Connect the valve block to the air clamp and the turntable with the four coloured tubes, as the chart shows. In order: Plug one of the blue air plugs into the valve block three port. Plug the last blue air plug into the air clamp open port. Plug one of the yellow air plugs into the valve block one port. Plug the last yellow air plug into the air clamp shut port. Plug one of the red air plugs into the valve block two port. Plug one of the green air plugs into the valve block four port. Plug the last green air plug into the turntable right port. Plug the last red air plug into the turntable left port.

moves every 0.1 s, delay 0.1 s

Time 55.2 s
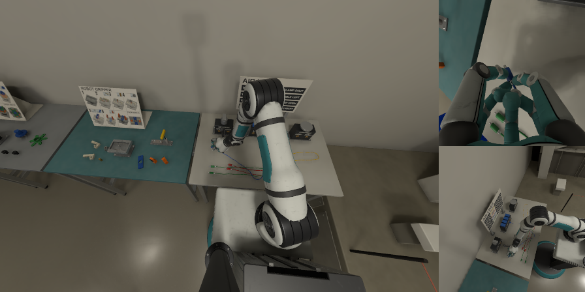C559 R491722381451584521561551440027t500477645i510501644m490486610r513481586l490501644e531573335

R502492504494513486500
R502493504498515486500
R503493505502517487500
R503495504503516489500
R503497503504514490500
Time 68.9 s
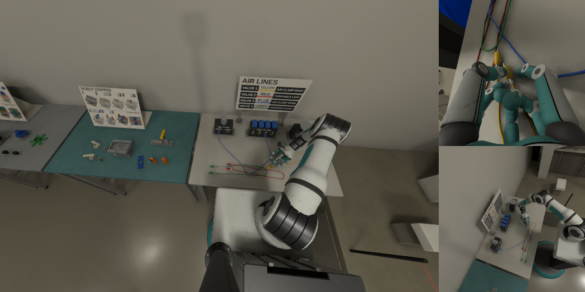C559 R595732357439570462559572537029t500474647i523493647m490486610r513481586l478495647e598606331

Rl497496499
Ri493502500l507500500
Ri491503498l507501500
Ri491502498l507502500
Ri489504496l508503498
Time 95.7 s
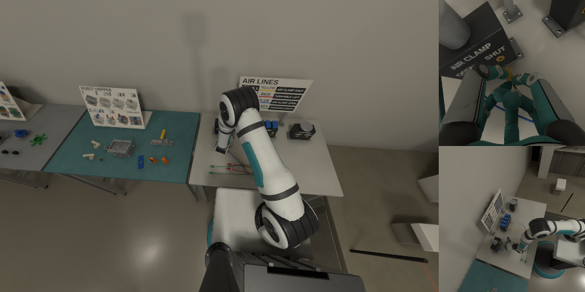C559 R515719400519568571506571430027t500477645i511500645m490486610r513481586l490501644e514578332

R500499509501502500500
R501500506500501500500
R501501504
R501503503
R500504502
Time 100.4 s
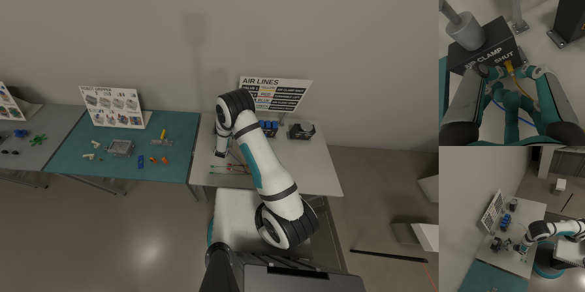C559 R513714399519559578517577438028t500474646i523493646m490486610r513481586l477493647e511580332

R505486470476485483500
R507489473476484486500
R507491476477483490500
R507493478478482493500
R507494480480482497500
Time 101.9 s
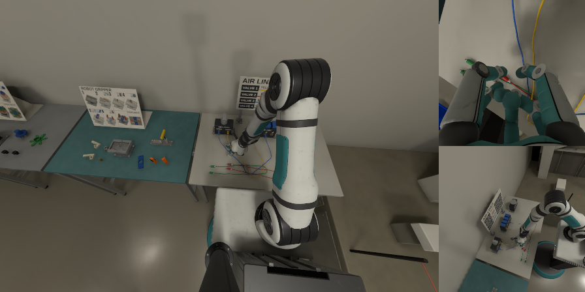C559 R522708363472595513586531460029t500473647i523493646m490486610r513481586l477493647e541551321

R511508484503491515500
R511508484503491515500
R512510483504493516500
R516516480508497518500
R518521479511500519500
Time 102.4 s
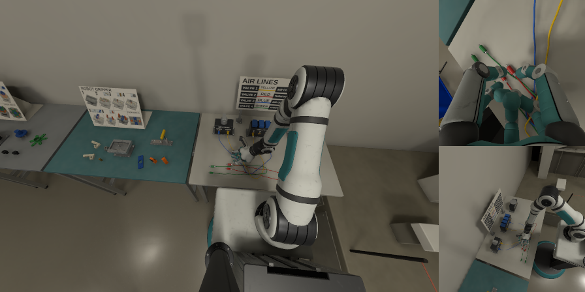C559 R527713354444582513578557475029t500473647i523493646m490486610r513481586l477493647e557559327

R517520481508503514500
R514517484503505508500
R508510489
hold
R500500499500500500500
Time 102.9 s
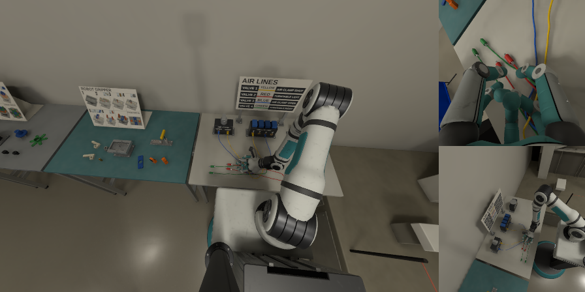C559 R533721347432569523565572478029t500473647i523493646m490486610r513481586l477493647e576576333

hold
R500500500
R494502503500498500500
R487504507500494500500
R480507510500489499500
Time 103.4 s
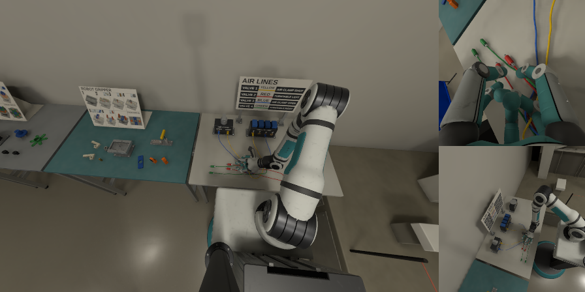C559 R531722348431569522566572479029t500473647i523493646m490486610r513481586l477493647e575577334

R477509512500485499500
R478512512500488500500
R482513510500494500500
R489513505500498500500
R496512502
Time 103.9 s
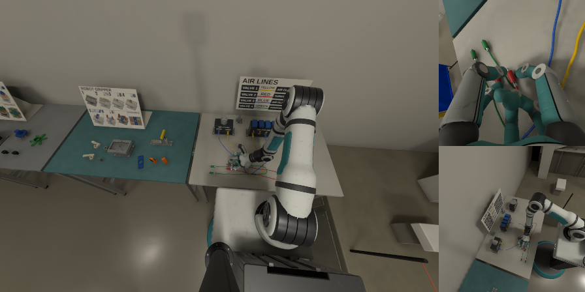C559 R520728354429570508569572492029t500473647i523493646m490486610r513481586l477493647e564582340

R500508502
R501503504
R501500506
R501500507
R502500509
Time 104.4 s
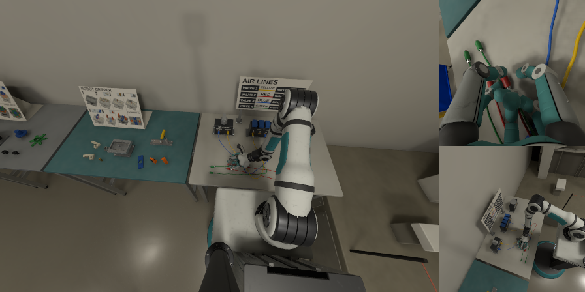C559 R520731356429570508569572492029t500473647i523493646m490486610r513481586l477493647e563586341

R502501510
R502501510
R502500508
R502499503
R503499498
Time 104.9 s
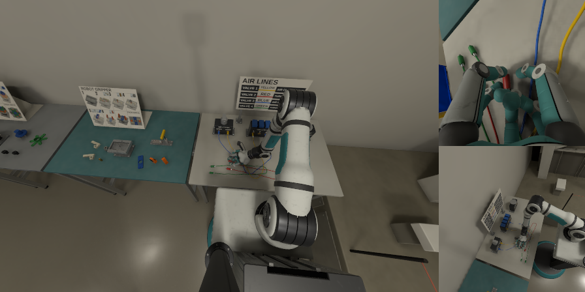C559 R521732361429570508569572492029t500473647i523493646m490486610r513481586l477493647e563587342

R505498493
R507497491
R505498493
hold
hold
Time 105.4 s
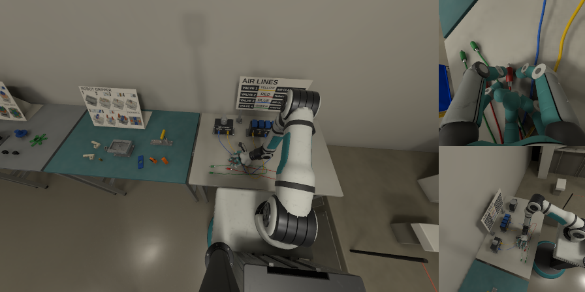C559 R523731359429570509569572492029t500473647i523493646m490486610r513481586l477493647e565587341

hold
hold
R501499498500508500500
R501500497500516500500
R501500497500519500500
R501500497501519500500
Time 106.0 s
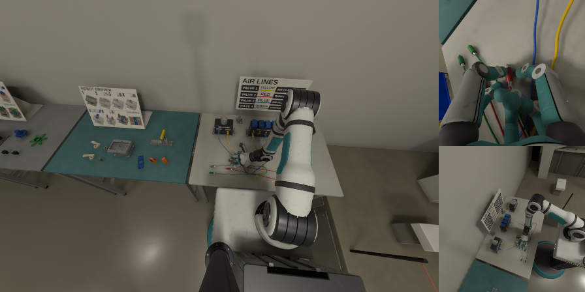C559 R523732359430570516568572483029t500473647i523493646m490486610r513481586l477493647e565586341

R501499498501519500500
R501500498500518500500
R501501498500511500500
R501501498501504500500
R500500496
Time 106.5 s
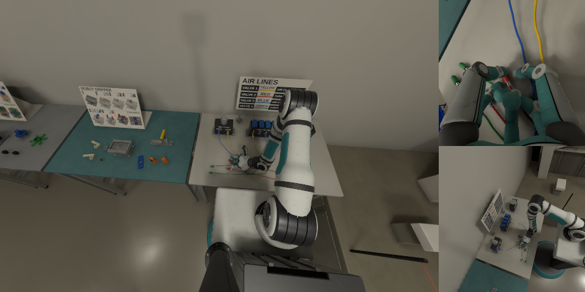C559 R523732359439570537560572464029t500473647i523493646m490486610r513481586l477493647e564587342

R500500493
R500500494l500499500
hold
hold
Ri500500501l500501500
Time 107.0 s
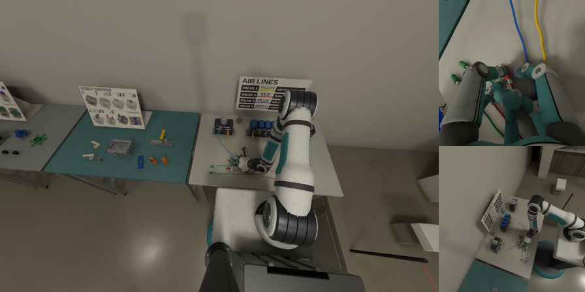C559 R523732357439569538559572464029t500473647i523492646m490486610r513481586l477492647e564588342

hold
Ri499501501
hold
R500498499i500502500
R500496499i500502499
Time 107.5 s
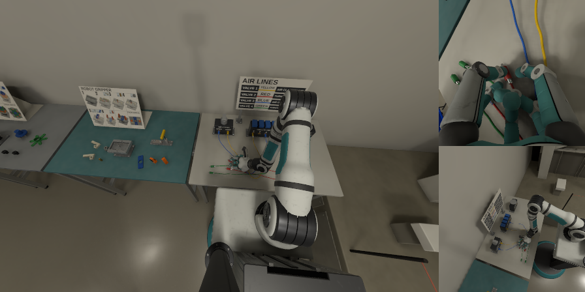C559 R523732357439569538559572464029t500473647i523492647m490486610r513481586l477492647e564588342

R500497499
Ri500500499
R501500499i501499500
hold
R500499499i493501500l507502500
Ri491502499l509503499
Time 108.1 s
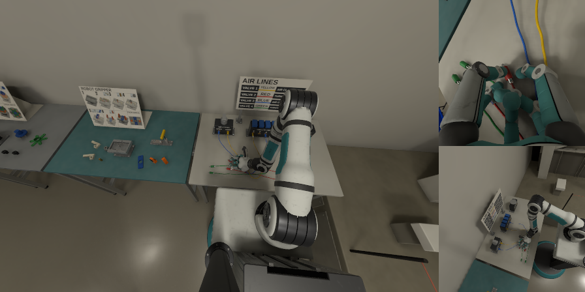C559 R523732357439569538559572464029t500473647i523493646m490486610r513481586l477493647e564587342

Ri491503498l509503498
R501499499i489504496l511503496
Ri489504495l511503495
Ri489503495l511503495
Rt500501499i489503494l511503494
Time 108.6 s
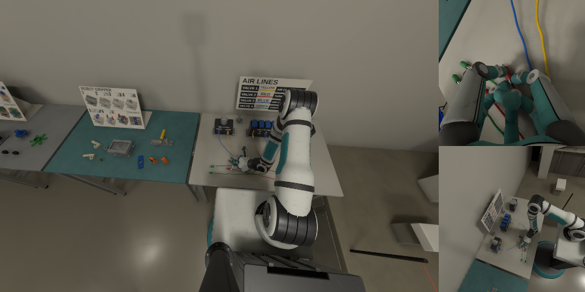C559 R523732357439569538559572464029t500473647i510497644m490486610r513481586l490497644e563587342

Rt500502498
Rt500503498i489502494
Rl511502494
hold
hold
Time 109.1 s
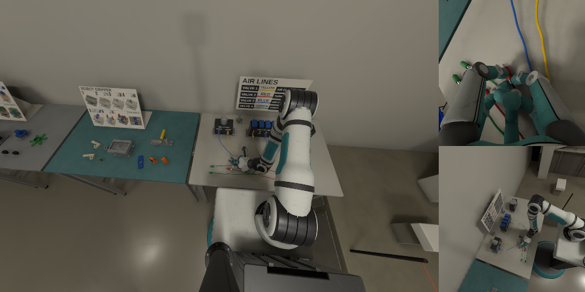C559 R523732357439569538559572464027t500476645i510498644m490486610r513481586l490498644e564587342

Ri486502492l513503492
Ri486502491l514503491
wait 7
R501492499
R502483499501501500500
R508475501501505500500
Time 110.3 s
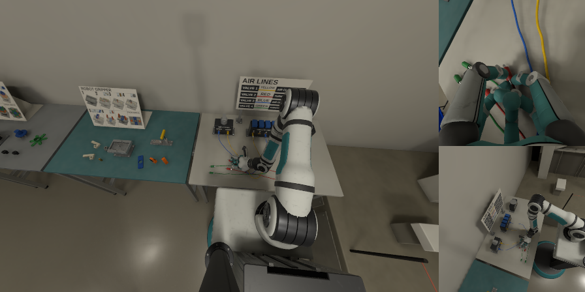C559 R523729357439569538559572464027t500477645i510499644m490486610r513481586l490499645e564586341

R515471504499510500500
R525475508497517501500
R532482511495521502500
R535488512494523503500
R535491512495523503500
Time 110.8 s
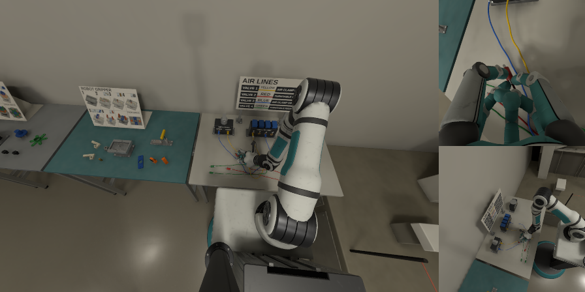C559 R535718361450571550545571446027t500477645i510499644m490486610r513481586l490499645e567573334

R534493512495523504500
R533494512495523504500
R532495514496523504500
R533496516497523504500
R534498519498524505500
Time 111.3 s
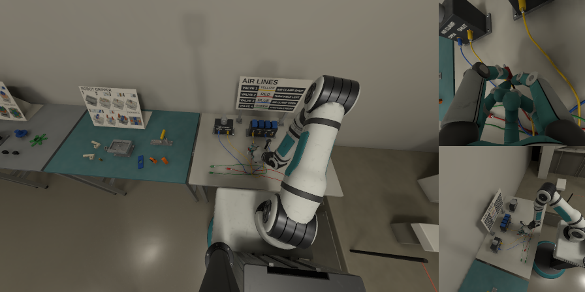C559 R554715369468572561511567427027t500477645i510499644m490486610r513481586l490499645e573568330

R534500523499523505500
R531503529500521505500
R527506533501518505500
R519508533503512503500
R511508530504506501500
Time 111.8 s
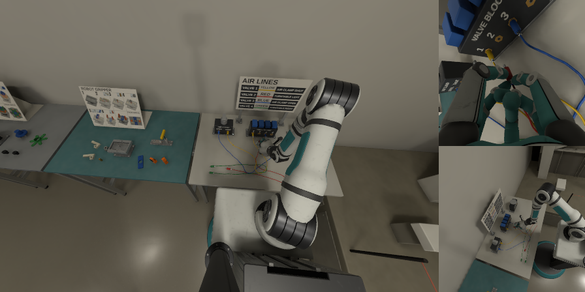C559 R571717385486570570476566429027t500477645i510499644m490486610r513481586l490499645e576570330

R505507525503501499500
R502505518503499499500
R501502509
hold
R500499499
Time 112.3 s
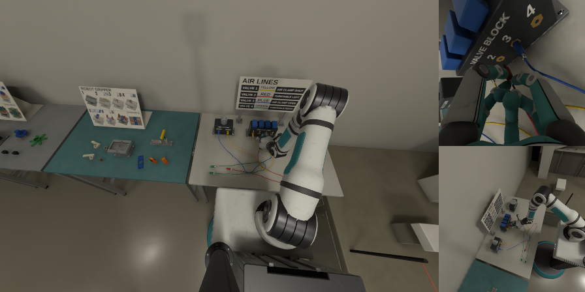C559 R573720395487567573475569432027t500477645i510499644m490486610r513481586l490499645e575577334

R500499499
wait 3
R500499499
hold
hold
R500498504
R501498508
R500499508
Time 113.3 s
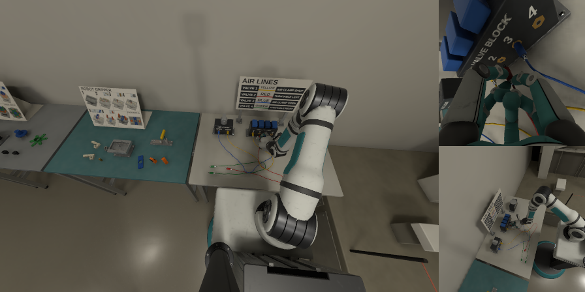C559 R573719396488567573475569432027t500477645i510499644m490486610r513481586l490499645e575577334

R500500506
R499501504
R498503503
R497503502
R497503502501501499500
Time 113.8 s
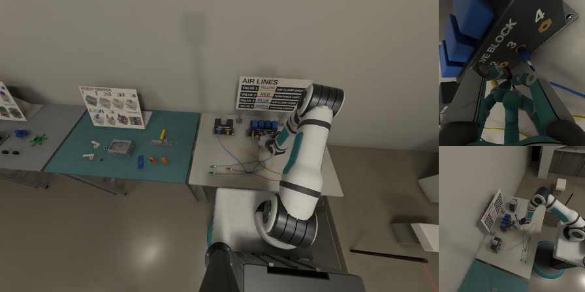C559 R572721400488567573476569432027t500477645i510500644m490486610r513481586l490499645e574578335

R499500503502501499500
R502498504504501500500
R503497504509502500500
R502498505512503499500
R502498506510503499500
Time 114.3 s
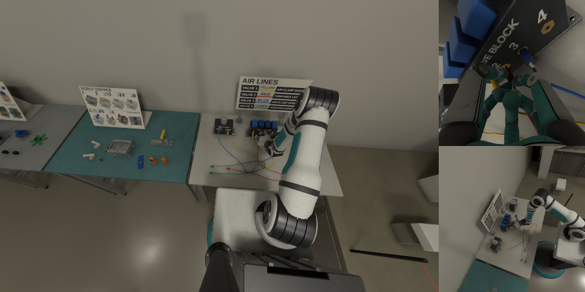C559 R572721401490561579474575439027t500477645i510502644m490486610r513481586l490502644e574581337

R502497508507502499500
R502496509
R502496510
R502495510l514495493
R502495510i486493494
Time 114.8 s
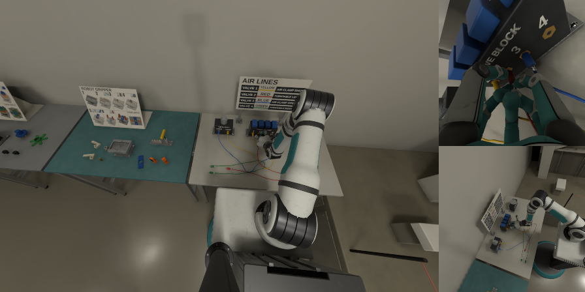C559 R573720403493555583474579445027t500477645i510506642m490486610r513481586l490506642e573585339

R502496510l514493494
hold
R502497507502500500500
hold
hold
R500501502
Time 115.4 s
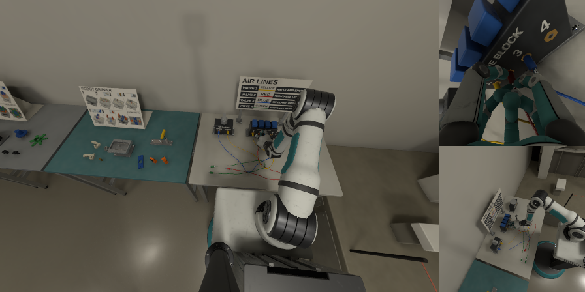C559 R573720404493555583474580445027t500477645i510506643m490486610r513481586l490506643e574585339

R499503498
R499503495
R499502494
R499501495
R500500496
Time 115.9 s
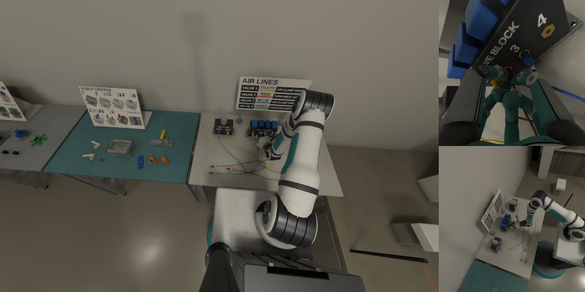C559 R573721402493554584474580446027t500477645i510499645m490486610r513481586l490499645e574586338

hold
hold
Ri505498500l495498500
Ri507498500l493498500
hold
Ri507498500l493498500
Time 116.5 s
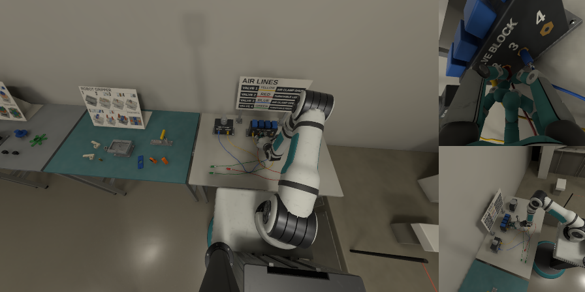C559 R572721401493554584474580446027t500477645i513497644m490486610r513481586l488496644e574586338

Ri508497500l493497500
Ri507497501l492497501
Ri505498502l495498502
hold
hold
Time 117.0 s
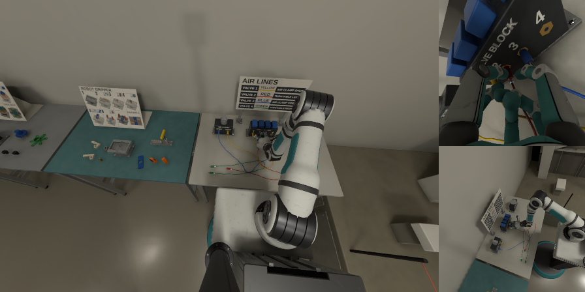C559 R572721401493554584474580446027t500477645i522494645m490486610r513481586l478493645e574586338

R501491492499501500500i503498502
R501483483i503497502
R493478473497497500500t500499500i501499501
R482479466496491499500t500499501i499500500
R468484464495482497500t500498501i499501499
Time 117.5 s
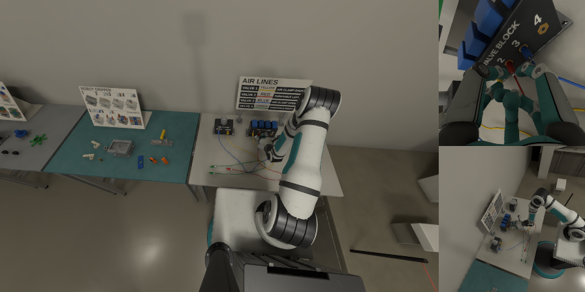C559 R571716394492556582475579444027t500477645i525491647m490486610r513481586l477493646e574579335

R457491464495475496500t500498502
R452496466496469495500t500498501
R450500468498464494500
R450503469500461494500
R451505469502460494500
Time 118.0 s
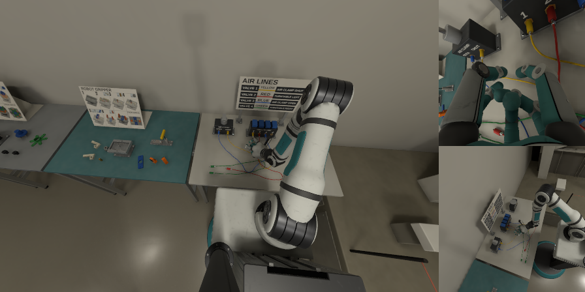C559 R548711376462564567511575435029t500474647i523492646m490486610r513481586l477493646e571570331

R453507470503459494500
R454509472504459494500
R455511473505460495500
R456511473505463495500
R460510475504469496500
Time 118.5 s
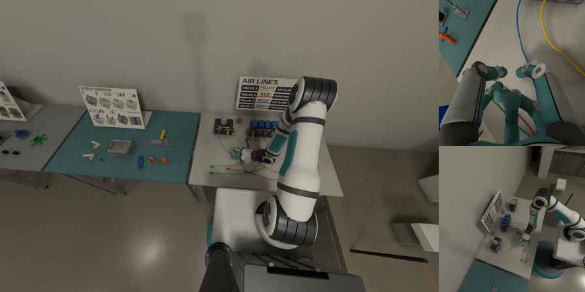C559 R522716360433567531559574467029t500473646i523492646m490486610r513481586l477493646e563572335

R466509478502475498500
R474507483501483500500
R481505488500490500500
R490503493
hold
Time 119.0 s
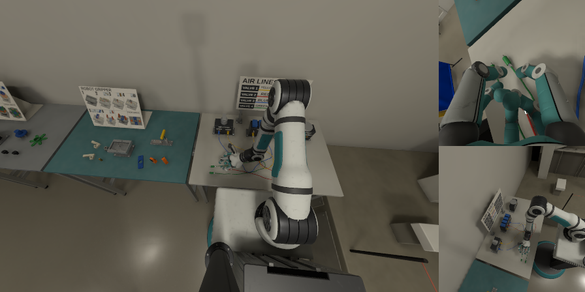C559 R505720349428570505569572496029t500473646i523492646m490486610r513481586l477493646e550575338

R501499498
hold
R499500499500499500500
R492505502500496500500
R485512504500494500500
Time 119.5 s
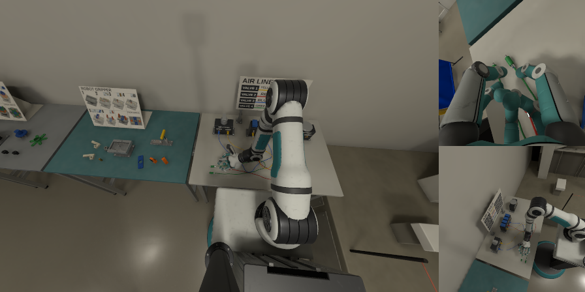C559 R503721348428570504570572497029t500473646i523492646m490486610r513481586l477493646e549576339

R480518504500491501500
R480520503500490501500
R485519501500494500500
R491515499500498500500
R497508498
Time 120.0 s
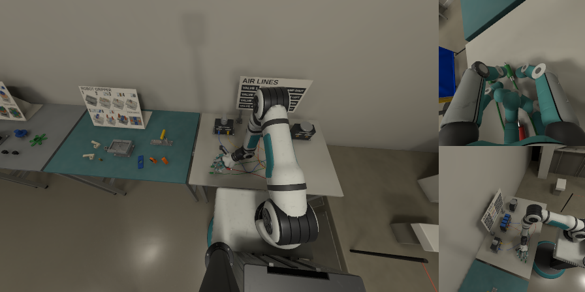C559 R495729350428569494569572506029t500473646i523492646m490486610r513481586l477493646e540586342

hold
hold
R500497499i500502501l500501501
R500496500
R500498500500499500500
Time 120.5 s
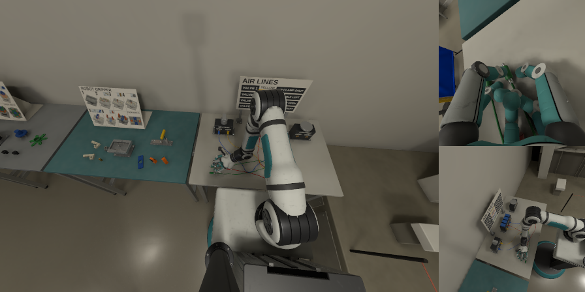C559 R493732350428569493569572506029t500473646i524492647m490486610r513481586l477492647e539588343

R501500500i499500500
R501500499i500499499
Ri500499499l500500499
hold
Ri493502500l507502500
Ri492503499l509502499
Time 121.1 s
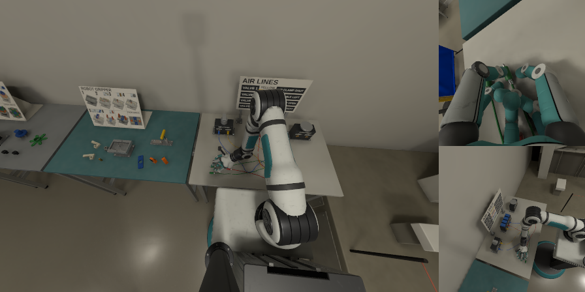C559 R493732350428569493569572506029t500473646i523492646m490486610r513481586l477493646e539588343

Ri491503498l509503498
Ri490504496l511504495
Ri490504496l511504495
Ri490504496l511504495
Rt500501500i490504496l510503495
